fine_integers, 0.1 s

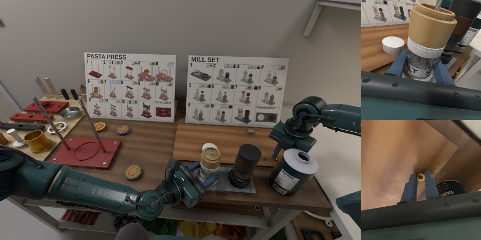R 362 -452 29, 0 0 -100, -91 -42 0, 17. L 363 -182 55, 34 -92 -18, -94 -35 0, 51. Base. Camera 112 -22 496, 74 -20 -64, -26 -97 0
36215,-45212,2941,26459,-16927,-2,1692,36292,-18151,5498,16226,-11234,13496,5100,0,0,0

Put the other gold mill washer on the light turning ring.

36214,-45212,4341,26466,-16920,5,0,36286,-18151,5499,16228,-11205,13483,4154,-5,-4,0
